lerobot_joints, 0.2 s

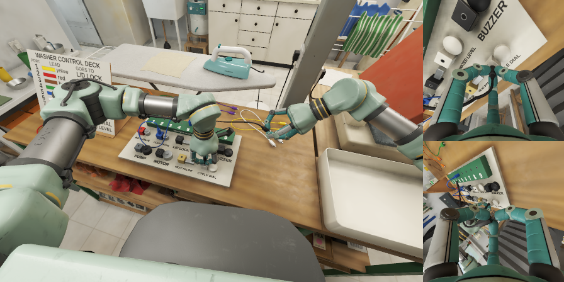R joints 65 49 -63 99 -96 81 -12, 502 -133 974, 0 70 -71, -87 -35 -35, 11, tips 0 -15 132, 11 5 132, -11 7 132. L joints 82 25 -95 111 -133 103 -65, 430 71 882, 0 1 -100, -50 -87 -1, 7, tips 0 10 146, 12 -7 144, -8 -6 145. Torso joints 379. Base. Camera 100 8 1408, 62 7 -78, 12 -99 0
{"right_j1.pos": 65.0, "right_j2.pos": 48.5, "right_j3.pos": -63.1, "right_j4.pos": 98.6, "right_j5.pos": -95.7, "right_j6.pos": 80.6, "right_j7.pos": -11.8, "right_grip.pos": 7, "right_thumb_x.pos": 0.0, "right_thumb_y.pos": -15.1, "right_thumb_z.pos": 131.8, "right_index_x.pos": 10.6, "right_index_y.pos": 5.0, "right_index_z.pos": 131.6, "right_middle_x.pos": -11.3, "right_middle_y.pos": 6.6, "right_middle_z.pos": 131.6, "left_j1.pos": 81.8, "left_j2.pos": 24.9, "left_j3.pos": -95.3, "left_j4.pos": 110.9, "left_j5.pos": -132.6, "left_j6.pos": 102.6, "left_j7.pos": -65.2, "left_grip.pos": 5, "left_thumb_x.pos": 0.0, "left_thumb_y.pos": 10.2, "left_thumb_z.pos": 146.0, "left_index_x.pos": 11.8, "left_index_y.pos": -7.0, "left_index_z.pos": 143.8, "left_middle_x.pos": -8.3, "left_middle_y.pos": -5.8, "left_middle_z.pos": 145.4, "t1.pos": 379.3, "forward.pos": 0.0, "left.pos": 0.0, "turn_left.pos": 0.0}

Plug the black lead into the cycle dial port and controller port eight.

{"right_j1.pos": 65.0, "right_j2.pos": 48.5, "right_j3.pos": -63.2, "right_j4.pos": 98.4, "right_j5.pos": -95.7, "right_j6.pos": 80.7, "right_j7.pos": -11.9, "right_grip.pos": 0, "right_thumb_x.pos": 0.0, "right_thumb_y.pos": -9.2, "right_thumb_z.pos": 128.0, "right_index_x.pos": 10.3, "right_index_y.pos": 4.4, "right_index_z.pos": 131.3, "right_middle_x.pos": -6.3, "right_middle_y.pos": -0.4, "right_middle_z.pos": 126.8, "left_j1.pos": 81.2, "left_j2.pos": 24.9, "left_j3.pos": -95.6, "left_j4.pos": 110.4, "left_j5.pos": -132.9, "left_j6.pos": 102.2, "left_j7.pos": -65.2, "left_grip.pos": 12, "left_thumb_x.pos": 0.0, "left_thumb_y.pos": -11.5, "left_thumb_z.pos": 132.2, "left_index_x.pos": -10.9, "left_index_y.pos": 6.5, "left_index_z.pos": 127.3, "left_middle_x.pos": 17.1, "left_middle_y.pos": 10.3, "left_middle_z.pos": 124.8, "t1.pos": 379.1, "forward.pos": 0.0, "left.pos": 0.0, "turn_left.pos": 0.0}
